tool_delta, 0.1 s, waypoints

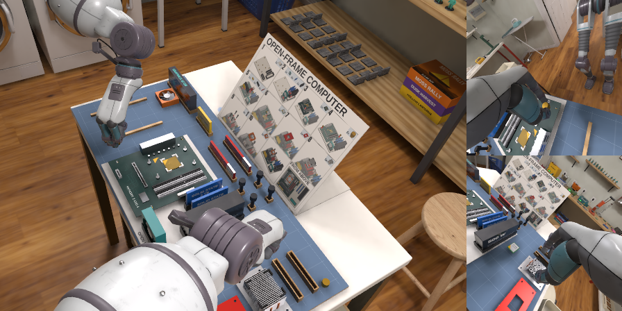R 93 745 396, 1 100 0, 67 0 74, 48, tips 22 24 154, 30 92 155, 6 92 155. L -234 815 763, 1 100 0, 22 0 98, 3, tips 21 -41 153, 25 -75 155, 9 -56 79. Camera 926, 6 75 66, 100 -8 0

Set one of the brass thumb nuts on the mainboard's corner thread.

R500500500500500500501t499500499i500500500m499501500 L507487534501501498498t501492498i501508498m500501501
